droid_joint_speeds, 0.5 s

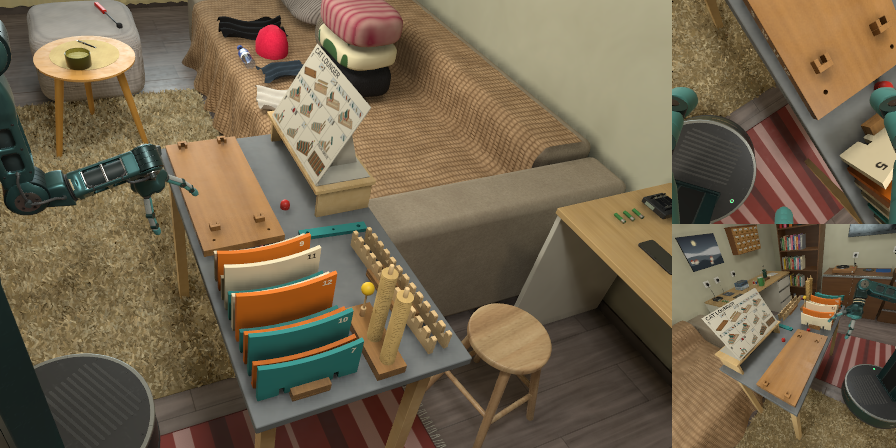R joints 29 -4 107 42 -101 65, 405 -77 940, 36 -8 -93, -5 -100 6, 148, tips 0 -84 153, 73 42 153, -73 42 153. Torso joints 836. Base. Camera -405 -1069 2014, 65 37 -66, 57 -81 11

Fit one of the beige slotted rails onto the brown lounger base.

[0.01, 0.06, 0.19, 0.02, 0.28, 0.63, 0.00, 0.000, 0.000, 0.000, 0.000, 0.000, 0.000, 0.000, 0.000, 0.000, 0.000, 0.000, 0.000, 0.000]
